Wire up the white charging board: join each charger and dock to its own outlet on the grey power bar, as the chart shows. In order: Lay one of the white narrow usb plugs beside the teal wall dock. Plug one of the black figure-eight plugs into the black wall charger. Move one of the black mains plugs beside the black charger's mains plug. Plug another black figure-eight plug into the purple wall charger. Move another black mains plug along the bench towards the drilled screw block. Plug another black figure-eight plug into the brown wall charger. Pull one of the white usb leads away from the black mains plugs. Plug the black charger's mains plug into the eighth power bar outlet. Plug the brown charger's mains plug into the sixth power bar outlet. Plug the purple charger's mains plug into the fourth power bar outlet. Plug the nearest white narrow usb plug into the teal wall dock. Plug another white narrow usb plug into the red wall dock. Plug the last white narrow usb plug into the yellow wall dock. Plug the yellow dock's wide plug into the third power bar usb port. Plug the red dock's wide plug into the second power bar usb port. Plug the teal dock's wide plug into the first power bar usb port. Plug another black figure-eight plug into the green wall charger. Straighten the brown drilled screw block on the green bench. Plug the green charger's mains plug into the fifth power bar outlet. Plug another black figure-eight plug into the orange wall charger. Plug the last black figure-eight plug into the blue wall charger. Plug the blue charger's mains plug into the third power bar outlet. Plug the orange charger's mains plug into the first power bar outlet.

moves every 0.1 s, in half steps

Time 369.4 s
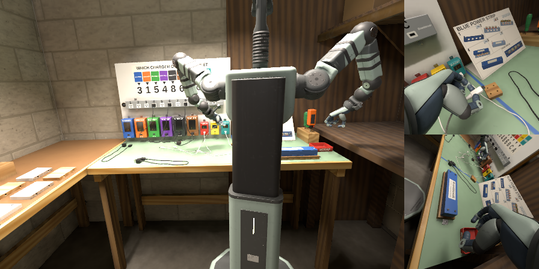C515 R675573513500600500427500568014t514521590i514558591m505537562r491533555e670465478 L533577577552585488478499402004t516473591i515452592m506462553r492464547e474477546

L478494530501460502500
L482500521501460502500
L482504516501460502500
L483508514500460500500
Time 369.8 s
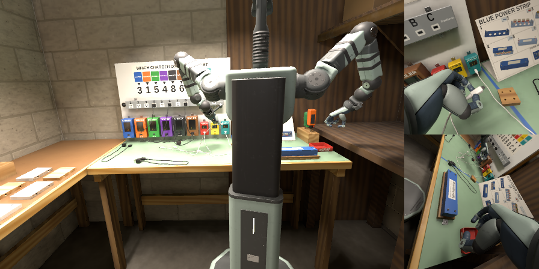C515 R675573512500600500427500568014t514521590i514558591m505537562r491533555e670465478 L529578582552585503507500400004t516473591i515452592m506462553r492464547e476476547

L484508516500460500500
L486510515501460502500
L489512516501460502500
L490516516500460500500
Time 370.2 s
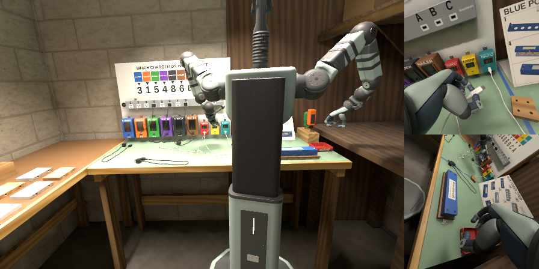C515 R675573513500600500427500568014t514521590i514558591m505537562r491533555e670465478 L526580586549586518535500406004t516473591i515452592m506462553r492464547e483475552

L490518516498460501500
L490520516498460501500t500486493i503513491e610498535
L491520518499460503500e601514532
L491520518501460502500t500484491i503515489e605528531
